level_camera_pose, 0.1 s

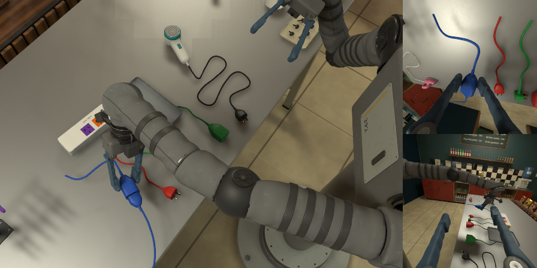R 220 799 632, -56 15 -82, -82 -28 51, 103. L -153 1016 337, -5 89 -45, 81 31 51, 40. Camera 1112, 4 90 42, 100 -5 0
R555700408444515418418472551103 L462754334495589455581531551040

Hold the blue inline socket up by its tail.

R553700407447524419416475548099 L466752335505589455568530567001
